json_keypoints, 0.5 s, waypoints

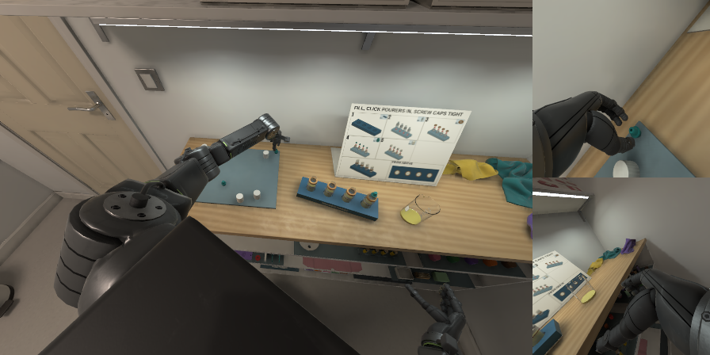R 411 -271 919, 77 54 -34, 57 -82 -1, 81, tips 13 -10 103, 18 89 104, 4 90 105, -11 90 102, -24 88 86. L 650 377 901, -1 0 -100, -95 -31 0, 27, tips 12 -20 105, 20 -59 106, 5 -59 105, -8 -34 56, -18 -33 50. Base. Head 36 52. Camera 113 44 1474, 50 36 -79, 59 -81 0
{"right": {"points": [318.6, -336.1, 959.8, 382.5, -230.2, 919.4, 439.9, -312.8, 918.9], "thumb": [12.6, -10.2, 102.9], "index": [17.8, 89.0, 104.3], "middle": [3.7, 89.6, 105.3], "ring": [-11.1, 89.8, 102.1], "little": [-23.6, 87.7, 85.8]}, "left": {"points": [651.0, 376.8, 1020.9, 628.1, 370.0, 901.0, 672.5, 384.3, 900.7], "thumb": [12.1, -19.6, 104.7], "index": [20.1, -58.7, 105.6], "middle": [5.3, -58.9, 105.3], "ring": [-8.0, -33.7, 55.7], "little": [-18.1, -32.7, 49.7]}, "base": [0.0, 0.0, 0.000], "head": [0.626, 0.910]}

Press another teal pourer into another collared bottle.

{"right": {"points": [318.7, -336.3, 959.7, 382.6, -230.4, 919.3, 440.0, -312.9, 918.8], "middle": [3.7, 89.8, 105.3], "little": [-23.6, 87.8, 85.9]}, "left": {"points": [652.6, 375.3, 999.8, 630.8, 368.2, 879.7, 675.6, 382.6, 879.9], "index": [20.1, -58.8, 105.6], "middle": [5.3, -59.0, 105.2], "ring": [-8.0, -34.4, 55.1], "little": [-18.0, -32.7, 49.8]}, "base": [-0.1, 0.0, 0.000]}
